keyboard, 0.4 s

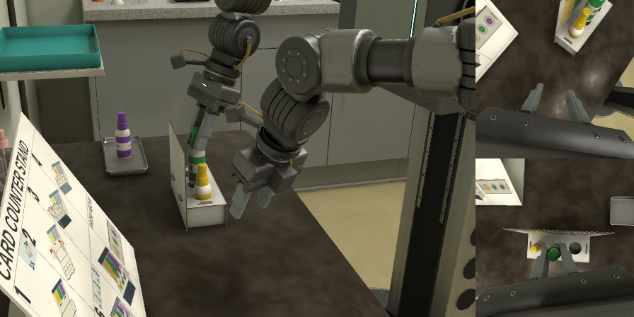R -70 427 1030, -33 93 -18, -49 0 87, 22. L 29 456 838, -26 91 31, 77 0 64, 45. Camera 1315, 1 41 91, 100 -2 0

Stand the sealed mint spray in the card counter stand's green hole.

R> d1 f3 x6
